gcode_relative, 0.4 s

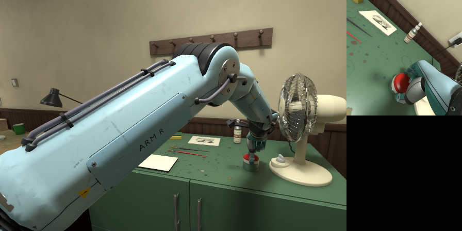R 990 -377 53, 0 0 -100, 100 0 0, 36, tips 15 11 124, 15 82 126, 6 43 71, -10 40 63, -21 39 57. Camera 228 -318 403, 91 34 -22, 35 -94 -4

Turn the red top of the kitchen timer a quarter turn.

G91 G1 X0.5 Y0.1 Z-6.1 A0.1 B0.2 C-2.5 S20.9
M100 (thumb) 0.9 5.1 -2.9
M100 (index) 1.6 -4.4 -3.1
M100 (middle) 0.0 0.1 -4.7
M100 (ring) 0.1 -0.1 -4.3
M100 (little) -0.5 0.0 -1.7
